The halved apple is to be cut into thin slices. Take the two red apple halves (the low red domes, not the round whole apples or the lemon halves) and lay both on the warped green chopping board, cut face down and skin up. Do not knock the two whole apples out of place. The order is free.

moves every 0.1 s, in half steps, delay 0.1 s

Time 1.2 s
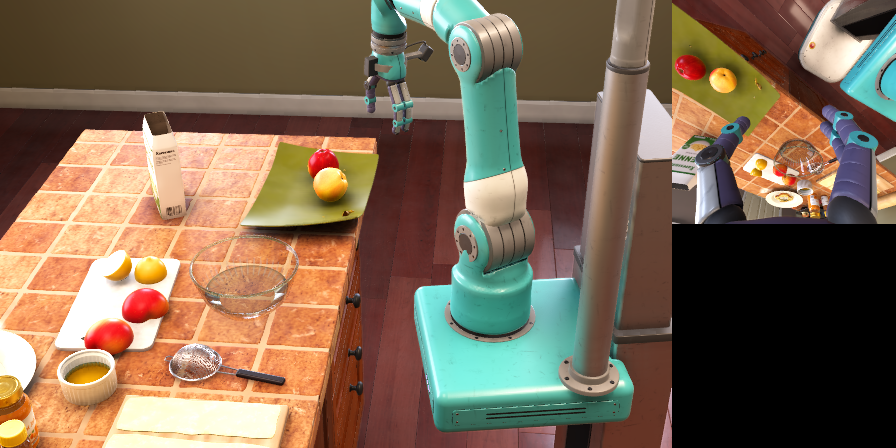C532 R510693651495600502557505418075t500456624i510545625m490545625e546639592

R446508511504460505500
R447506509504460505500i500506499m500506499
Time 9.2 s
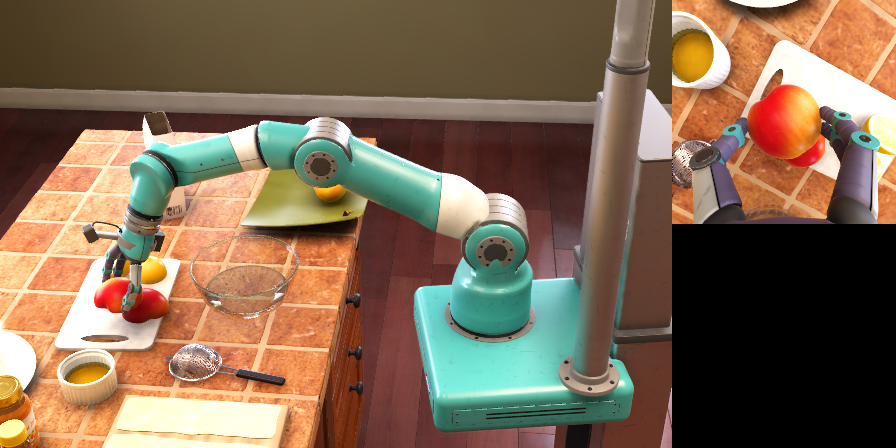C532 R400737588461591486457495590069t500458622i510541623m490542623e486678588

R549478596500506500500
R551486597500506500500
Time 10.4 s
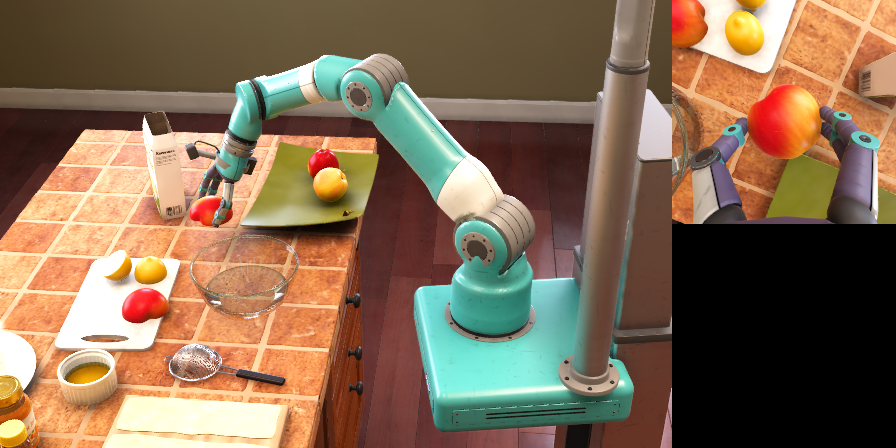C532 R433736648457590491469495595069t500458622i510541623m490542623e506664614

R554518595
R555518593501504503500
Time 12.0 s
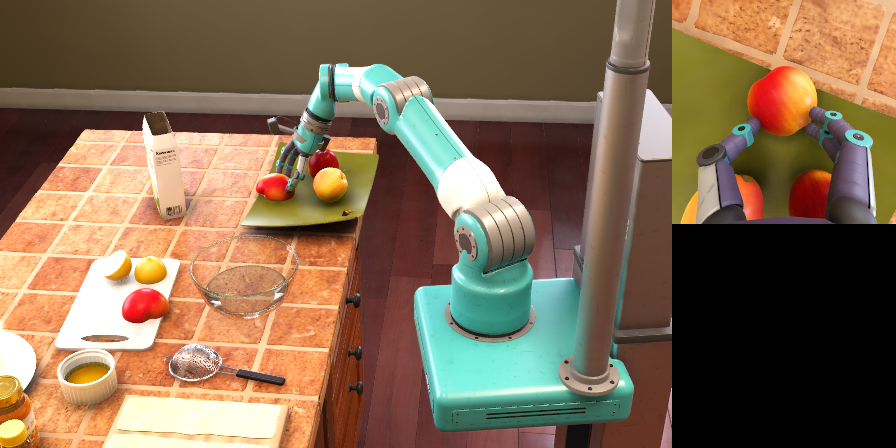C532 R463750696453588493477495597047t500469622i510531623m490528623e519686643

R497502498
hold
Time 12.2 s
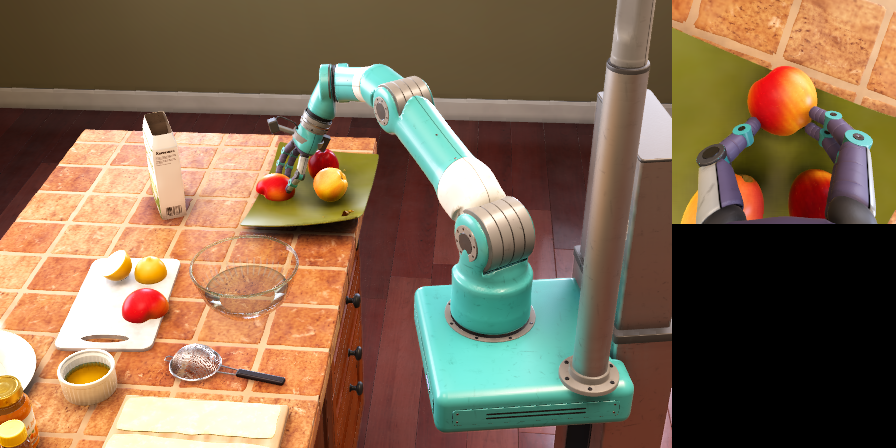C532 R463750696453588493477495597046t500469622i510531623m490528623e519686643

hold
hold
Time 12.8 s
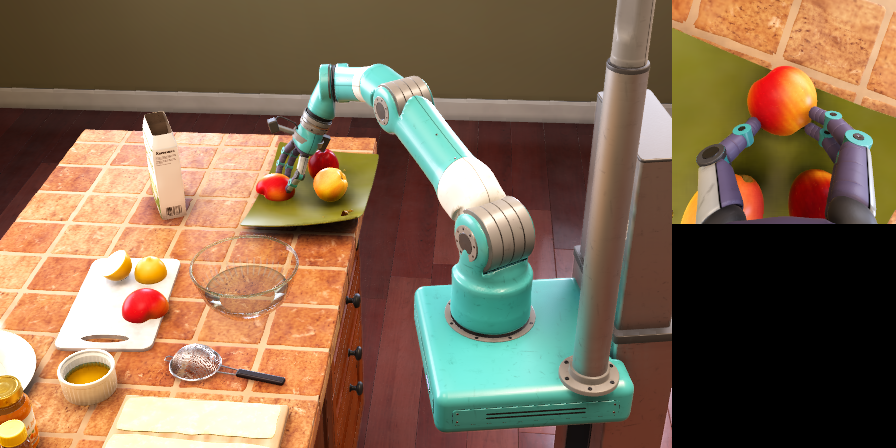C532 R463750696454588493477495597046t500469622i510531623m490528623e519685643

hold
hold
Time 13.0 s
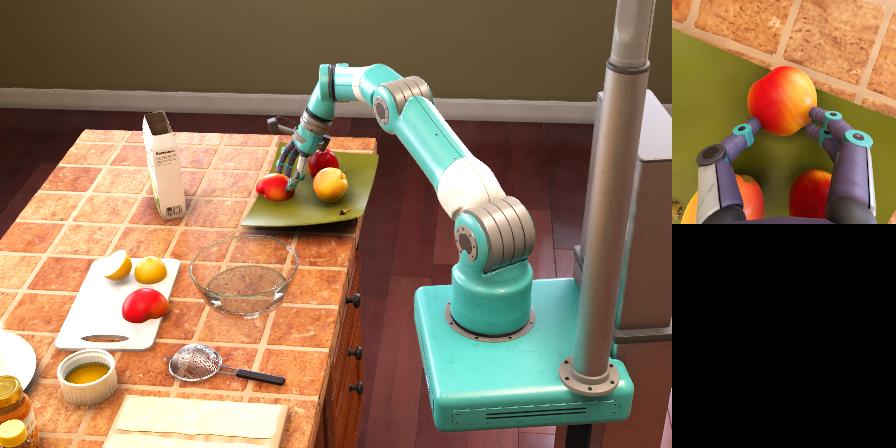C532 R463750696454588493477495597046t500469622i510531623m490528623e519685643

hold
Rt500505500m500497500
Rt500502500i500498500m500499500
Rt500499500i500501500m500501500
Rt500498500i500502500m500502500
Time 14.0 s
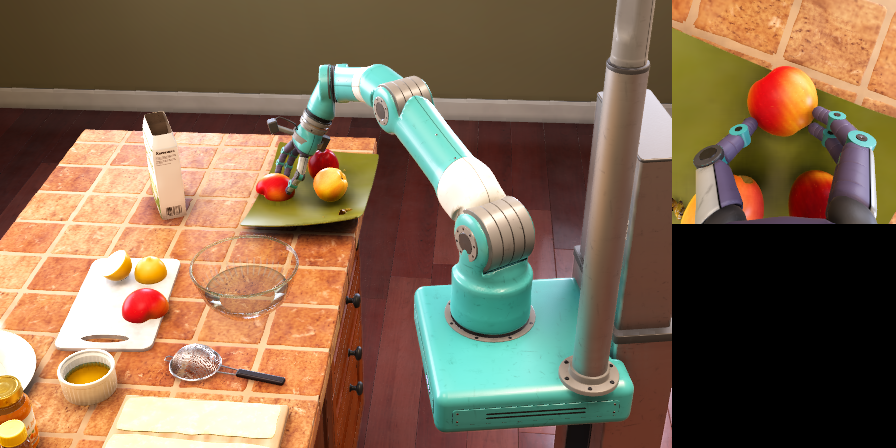C532 R463750696454588493477495597057t500464622i510537623m490534623e519685643

Rt500489500
Rt500496500m500505500
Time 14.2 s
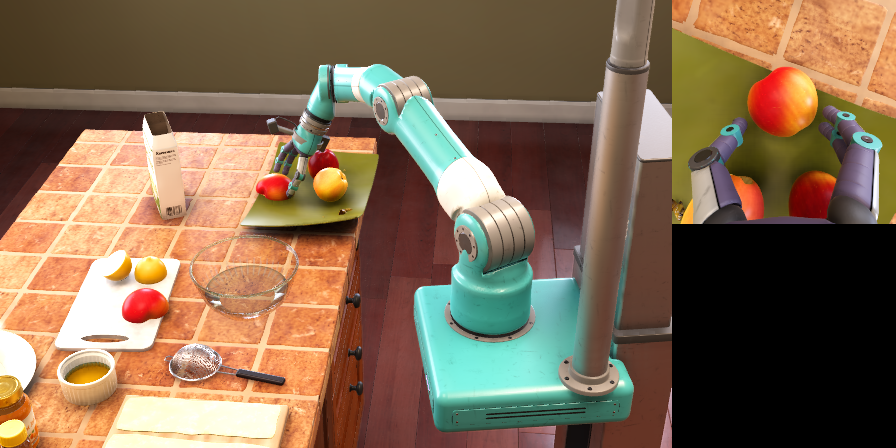C532 R463750696454588493477495597081t500452622i510548623m490546623e519685643

hold
hold
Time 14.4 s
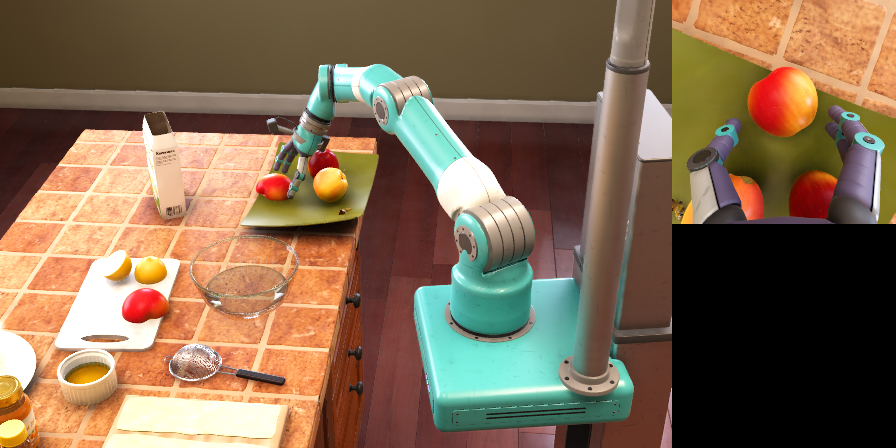C532 R463750696454588494477495597089t500448622i510551623m490551623e519685643

hold
hold
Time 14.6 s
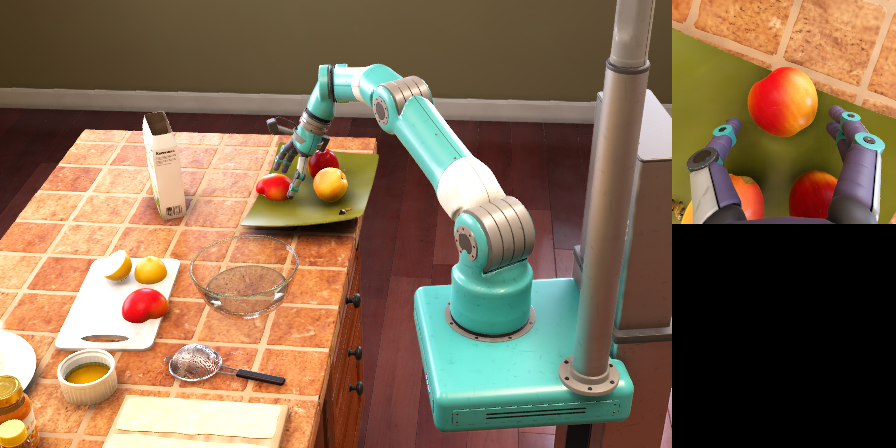C532 R463750696454588494477495597089t500448622i510551623m490551623e519685643

R498500499
hold
R497500498
R496502500
R494502499500498500500
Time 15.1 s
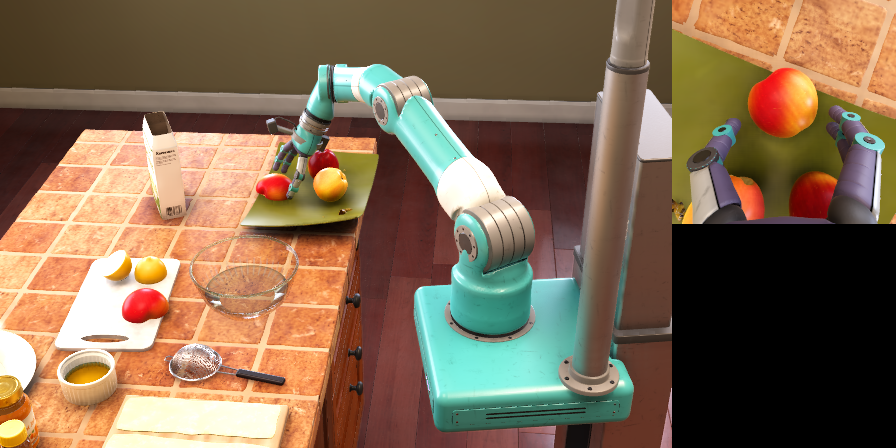C532 R462750696454588494477495597089t500448622i510551623m490551623e519685643

R494502499
R492502498
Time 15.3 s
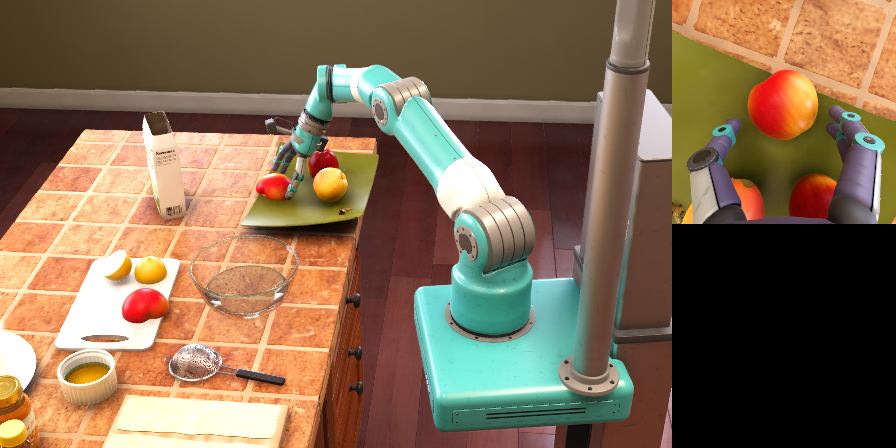C532 R462750696454588493476495597089t500448622i510551623m490551623e518686643

R490502497501498498500
R489504499
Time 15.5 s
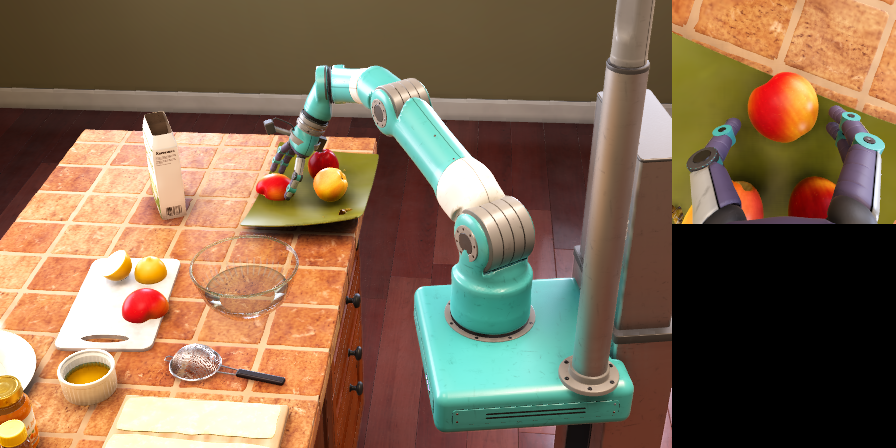C532 R461750695454588493476495597089t500448622i510551623m490551623e518687643

R489506499500498500500
R489508499500498500500
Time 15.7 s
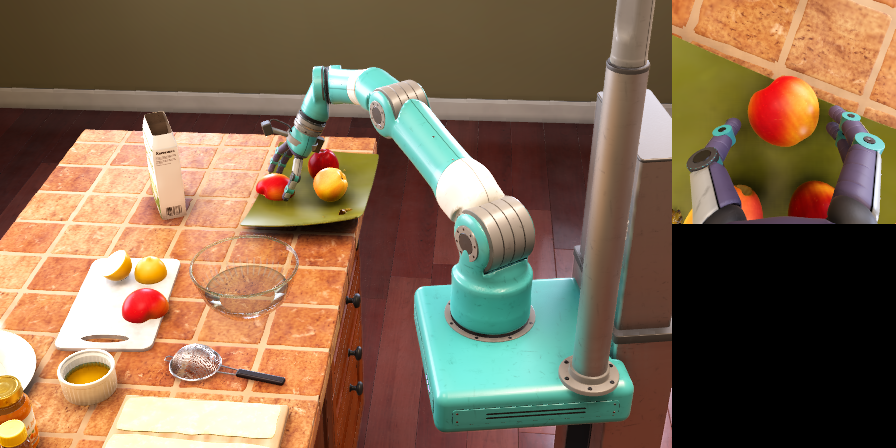C532 R460751695454589493475495597089t500448622i510551623m490551623e517688643

R490508497
R490506497
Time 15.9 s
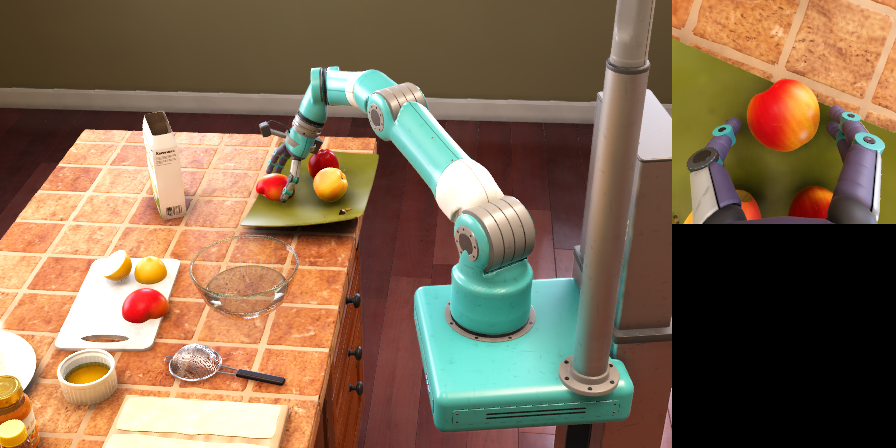C532 R459752695454589493474495596089t500448622i510551623m490551623e517689643

R492506498500498500500
hold
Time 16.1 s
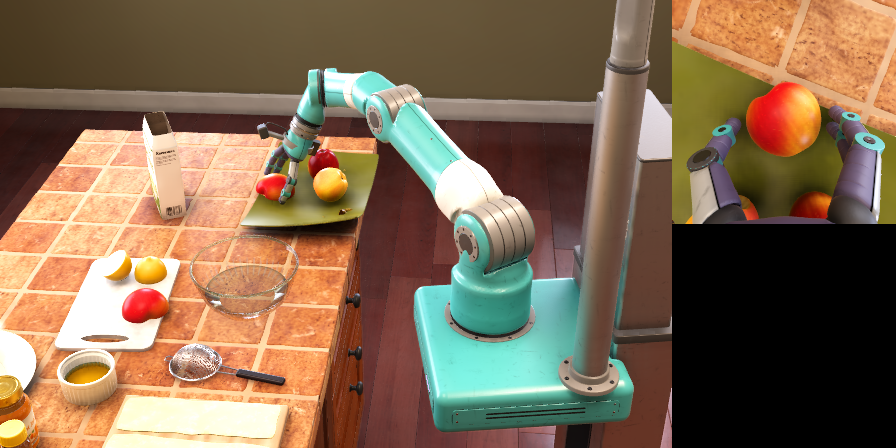C532 R458752695455589493474495596089t500448622i510551623m490551623e516689643

hold
Rt500503500i500498500m500498500
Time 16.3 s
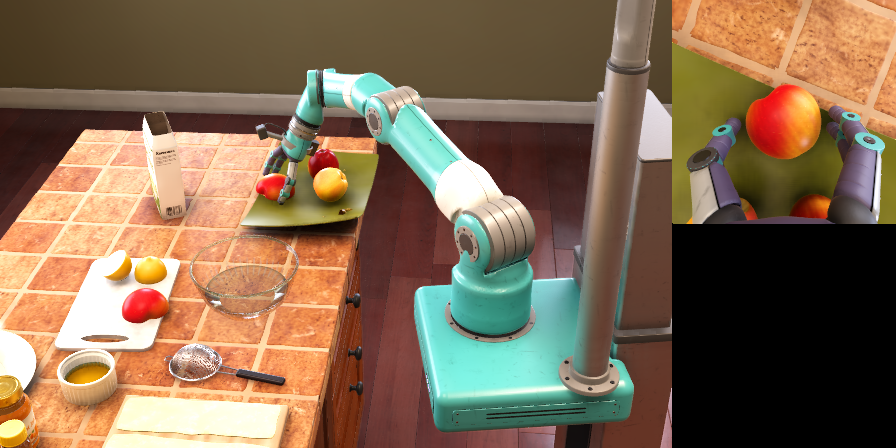C532 R458752695455589493473494596089t500448622i510551623m490551623e516690643

Rt500504500
Rt500508501i500495501m500494501
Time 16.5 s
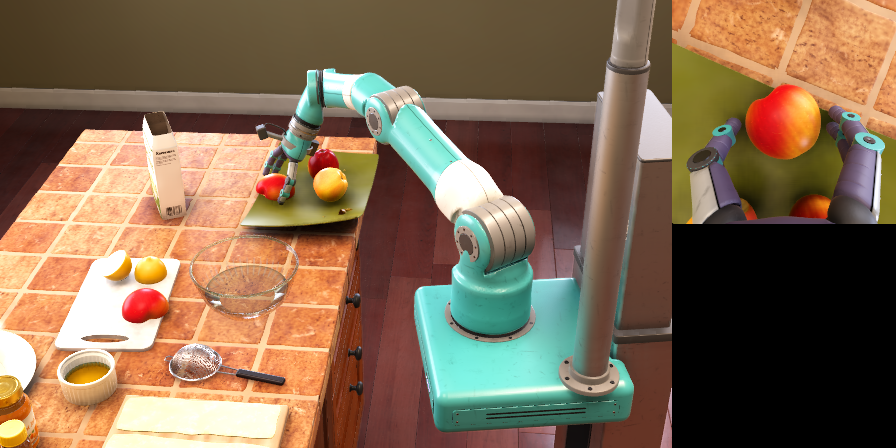C532 R458752695455589493473494596089t500448622i510551623m490551623e516690643

Rt500512501i500492501m500491501
Rt500512501i500491501m500489502
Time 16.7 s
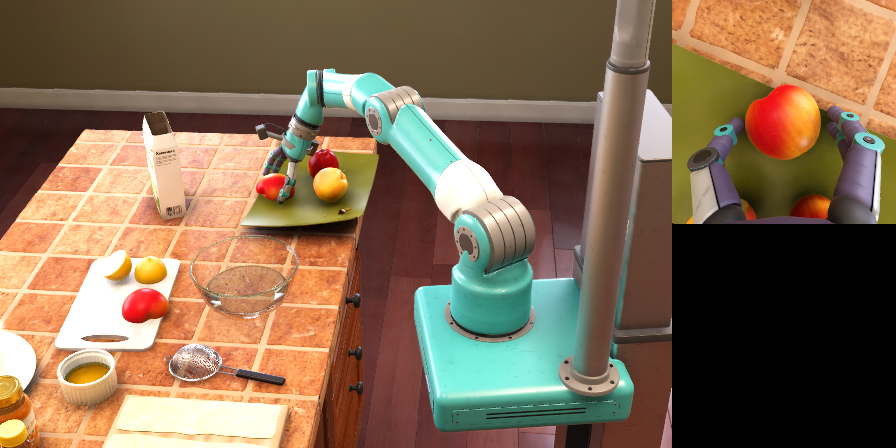C532 R457752695455589493473494596084t500452622i510549623m490551623e516690643

Ri500493500
Rt500491499i500503499m500498500
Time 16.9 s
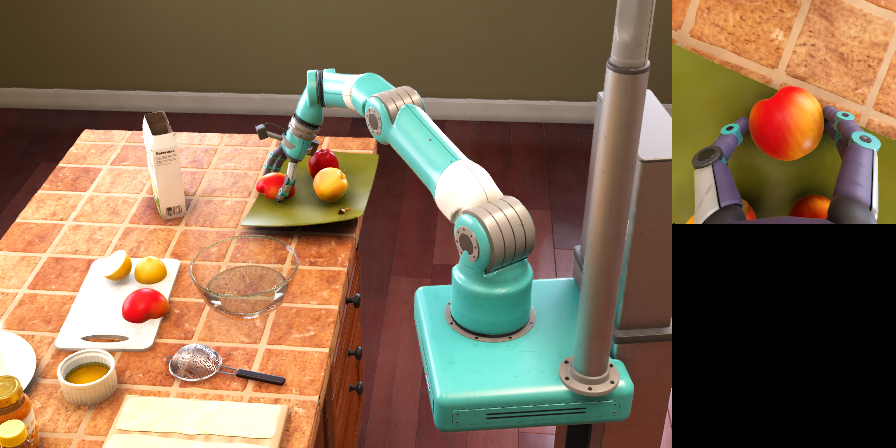C532 R457752695455589493473494596073t500459623i510544624m490548623e516690643

Rm500496500
hold
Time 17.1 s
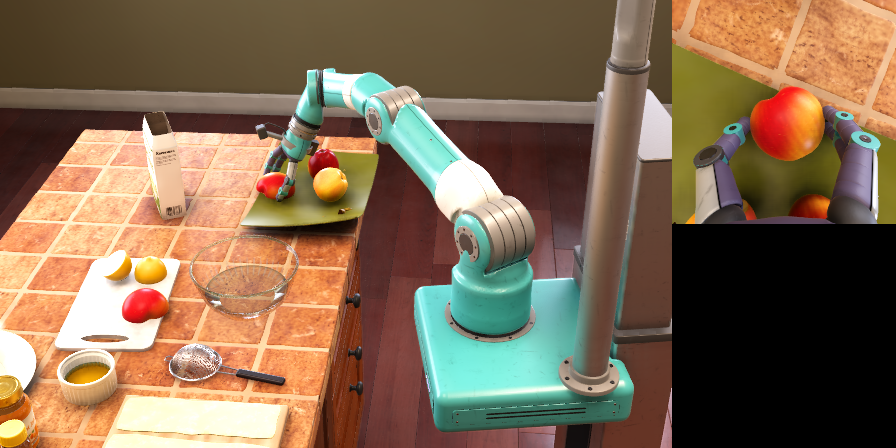C532 R457752695454589493473494596073t500458623i510544624m490547624e516690643

Rm500495500
hold
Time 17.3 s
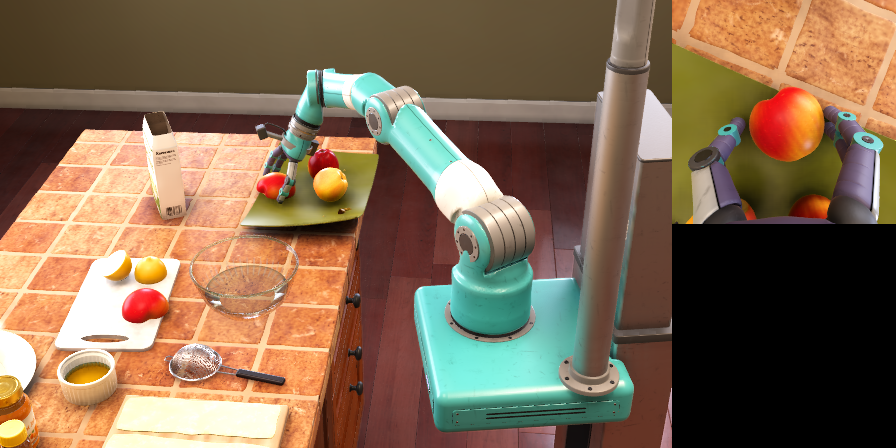C532 R457752695455589493473494596081t500451622i510546623m490547623e516690643

Rm500495500
Rm500494500
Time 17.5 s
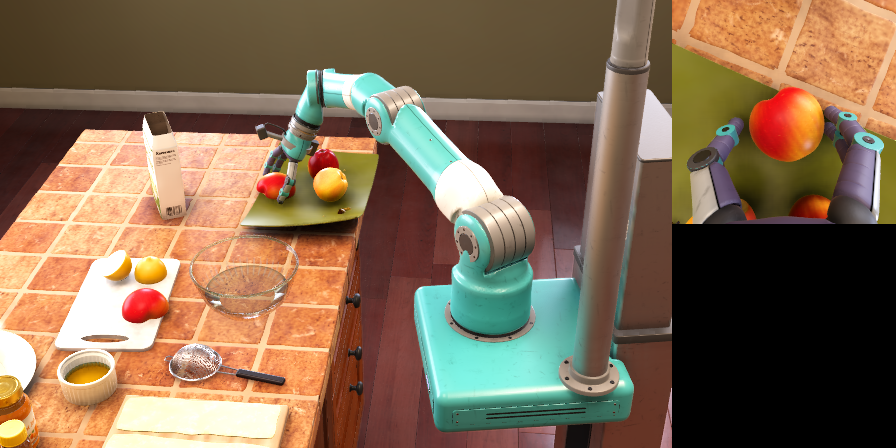C532 R457752695455589493473494596082t500450622i510547623m490547623e516690643

hold
Rm500498500
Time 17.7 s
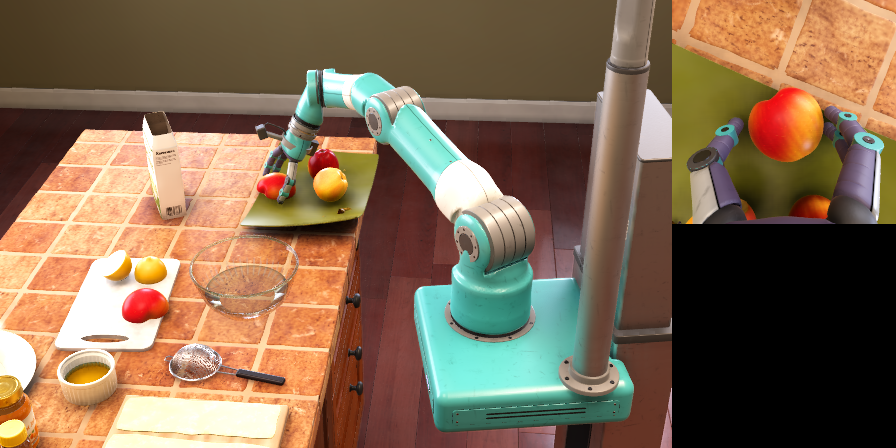C532 R457752695455589493473494596081t500450622i510547623m490545623e516690643

Rt500506501i500496501m500495501
Rt500508501i500494501m500493501
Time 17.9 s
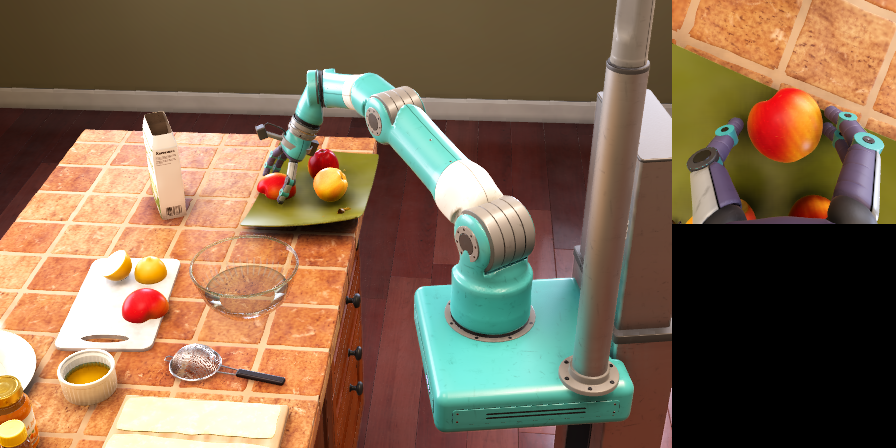C532 R457752695455589493473494596081t500450622i510547623m490545622e516690643

Rm500493501
Rt500504500i500497500
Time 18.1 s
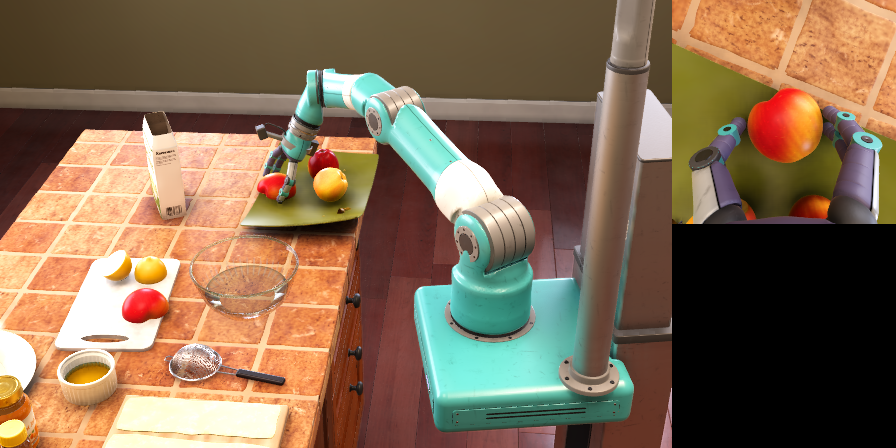C532 R457752695455589493473494596076t500455623i510544624m490545623e516690643

hold
hold
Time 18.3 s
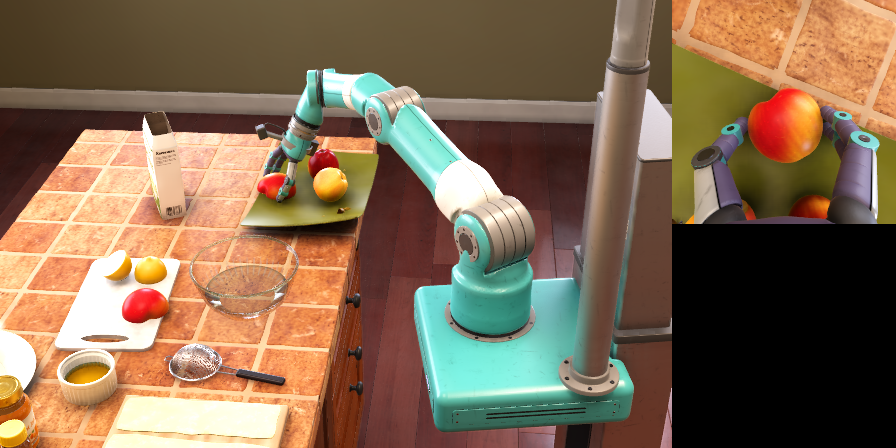C532 R457752695455589493473494596072t500457623i510542624m490545623e516690643

hold
hold
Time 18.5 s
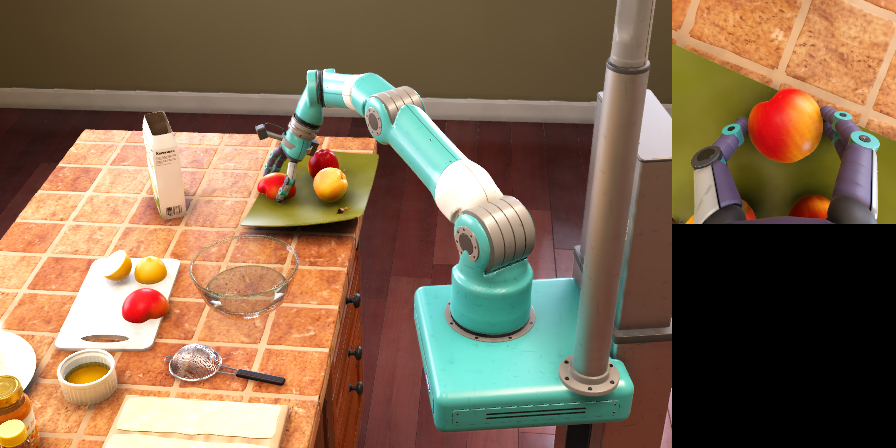C532 R457752695455589493473494596072t500457623i510542624m490545623e516690643

R503498499
R506494501499502497500
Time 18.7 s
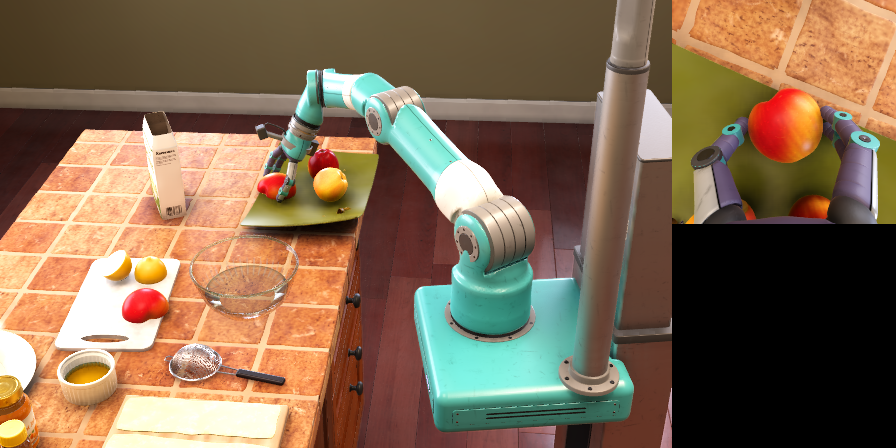C532 R457752695455589493473494596072t500457623i510542624m490545623e516690643

R513490505500504496500t500505500i500496500m500492501
R521492507501504494500t500507500i500496500m500493500
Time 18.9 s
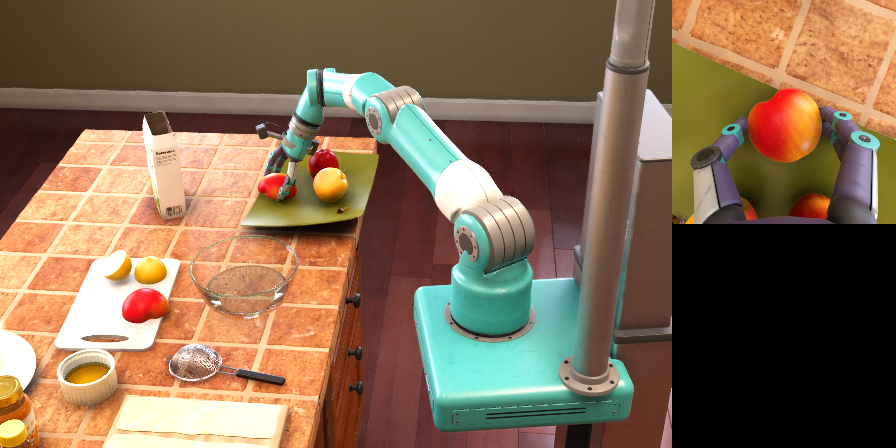C532 R458752695455589493474494596071t500457623i510542624m490543623e516690643

R523498508499504493500t500509500i500495500m500492500
R519506506499504493500t500510500i500495500m500491500
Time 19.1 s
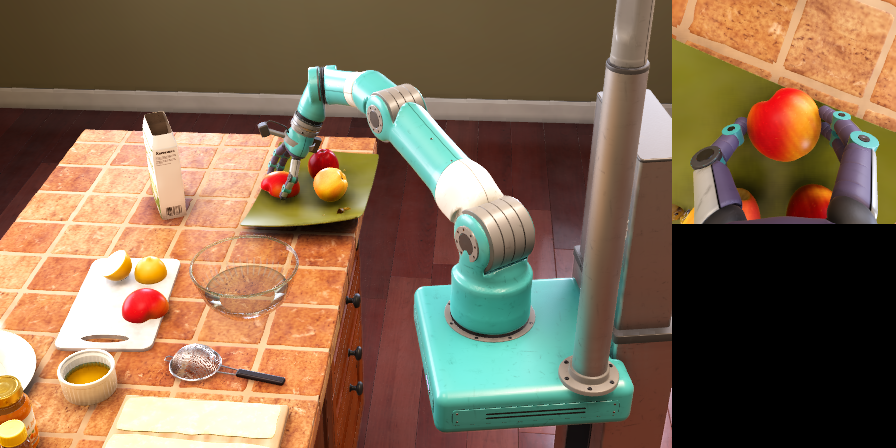C532 R460751696457590494475495597070t500457623i510540624m490542623e516689643

R513512505t500511500i500494500m500490500
R508510502502502497500t500512499i500493499m500489499
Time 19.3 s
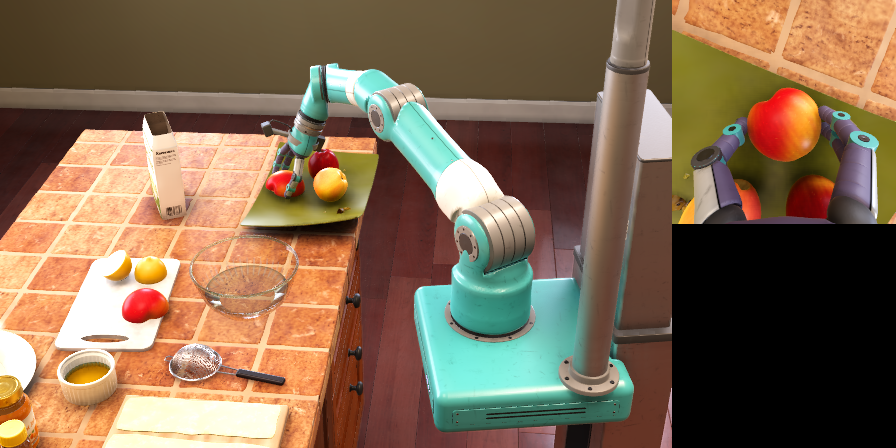C532 R462752696459591494476496597069t500457623i510540624m490542623e517689643

Rt500513499i500492500m500488500
hold
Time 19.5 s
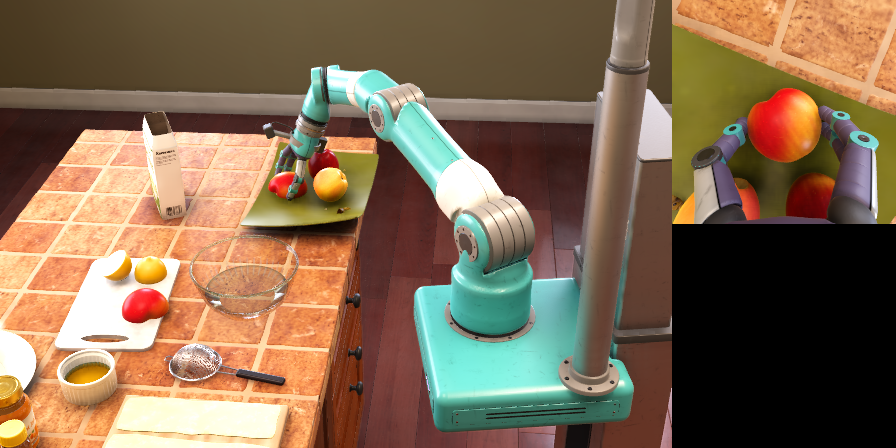C532 R463753697460591495477495597069t500458623i510540623m490542623e517689643

hold
Rt500506500i500496500m500494500
R499500502t500499500i500500499m500499500
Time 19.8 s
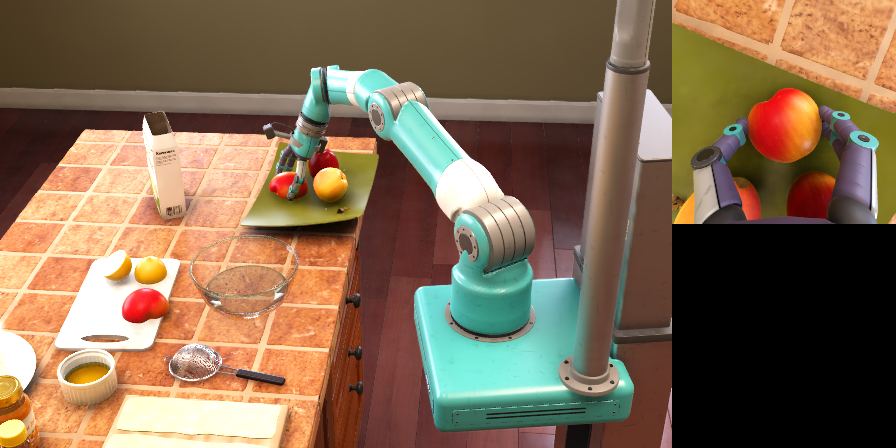C532 R463753697460592495477495597068t500458622i510540623m490542623e517688643

Rt500498500i500502500m500501500
R498496499t500498500i500503500m500503500
